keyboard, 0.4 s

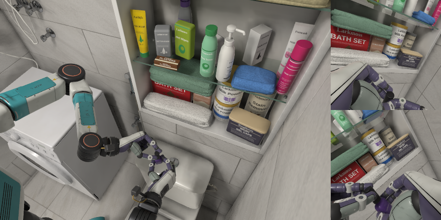R -72 728 347, -32 30 90, 95 2 33, 20, tips 14 32 122, 24 67 122, 6 69 123, -8 29 64, -17 31 57. L -76 685 355, 74 57 -36, -45 2 -89, 10, tips 15 -34 121, 23 -60 122, 6 -59 123, -8 -28 68, -16 -30 59. Camera 1755, -5 78 62, 100 6 0

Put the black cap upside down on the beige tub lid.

R> x15 L> a2 r3 s1 q8 x10 ring 0 0 -2 little -1 0 -1
